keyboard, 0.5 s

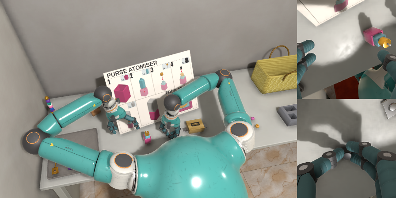R 80 1014 697, 0 100 0, 95 0 -32, 5, tips 0 -12 145, 12 8 145, -12 12 147. L -132 935 679, 31 95 -4, 95 -31 -10, 99, tips 0 59 145, 12 -57 147, -12 -58 147. Base. Camera 1034, -2 73 68, 100 3 0

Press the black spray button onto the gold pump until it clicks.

R> a38 r74 s8 k2 e21 l1 x5
